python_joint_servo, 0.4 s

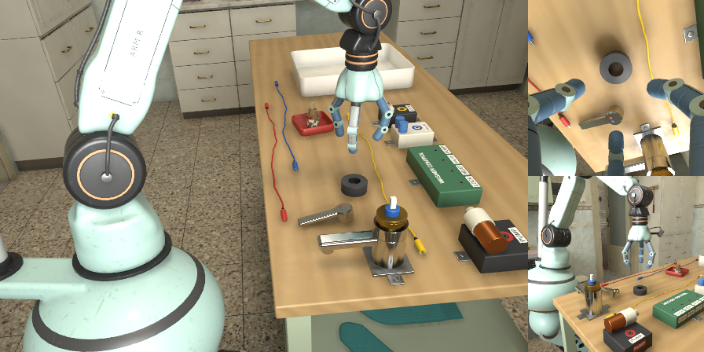R joints 63 19 102 10 56 66, 214 -420 136, -1 1 -100, -70 -72 0, 71, tips 0 -43 147, 37 22 147, -38 22 146. Torso joints 246. Base. Camera -596 -329 562, 84 11 -54, 9 -99 -7
arm.servo_j([1.092, 0.339, 1.772, 0.168, 0.974, 1.160])
arm.gripper.move(0.071)
arm.move_thumb(0.000, -0.043, 0.147)
arm.move_index(0.037, 0.022, 0.147)
arm.move_middle(-0.038, 0.022, 0.146)
torso.move(0.246)
base.move(0.000, 0.000, 0.000)

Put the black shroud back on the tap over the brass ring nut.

arm.servo_j([1.064, 0.435, 1.836, 0.194, 0.809, 1.112])
